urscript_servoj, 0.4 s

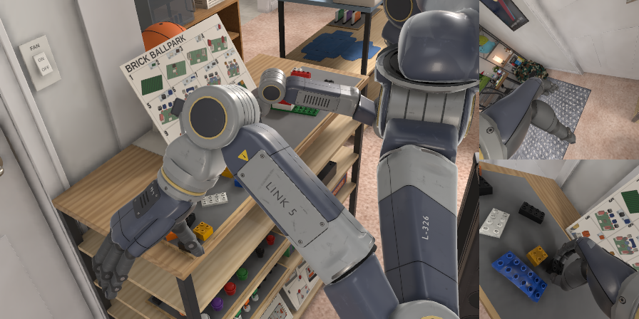R joints 40 9 -48 98 4 -67 4, 492 -171 29, 0 -1 -100, 100 9 0, 26, tips 15 26 124, 24 68 125, 6 67 125, -10 41 58, -21 40 53. L joints 85 71 -61 119 53 -102 49, 402 411 296, 0 0 -100, -82 -57 0, 96, tips 15 12 123, 21 -106 124, 4 -106 125, -13 -107 122, -28 -104 102. Torso joints 687. Base. Camera 144 747 755, 27 -75 -60, -96 -28 -9
servoj([0.7044, 0.1595, -0.8400, 1.7125, 0.0736, -1.1719, 0.0684]) # right
rq_move(186) # right
set_thumb([0.015, 0.026, 0.124]) # right
set_index([0.024, 0.068, 0.125]) # right
set_middle([0.006, 0.067, 0.125]) # right
set_ring([-0.010, 0.041, 0.058]) # right
set_little([-0.021, 0.040, 0.053]) # right
servoj([1.4887, 1.2384, -1.0675, 2.0787, 0.9187, -1.7781, 0.8488]) # left
rq_move(0) # left
set_thumb([0.015, 0.012, 0.123]) # left
set_index([0.021, -0.106, 0.124]) # left
set_middle([0.004, -0.106, 0.125]) # left
set_ring([-0.013, -0.107, 0.122]) # left
set_little([-0.028, -0.104, 0.102]) # left
set_torso([0.687])
set_base([0.000, 0.000, 0.0000])

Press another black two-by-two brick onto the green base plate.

servoj([0.7424, 0.1753, -0.7935, 1.8746, 0.1108, -1.3461, 0.0397]) # right
rq_move(225) # right
set_thumb([0.017, 0.050, 0.116]) # right
set_index([0.022, 0.056, 0.122]) # right
set_middle([0.006, 0.056, 0.121]) # right
set_ring([-0.011, 0.042, 0.056]) # right
set_little([-0.022, 0.042, 0.051]) # right
servoj([1.4898, 1.2382, -1.0668, 2.0801, 0.9194, -1.7787, 0.8487]) # left
set_base([0.000, 0.000, 0.0001])
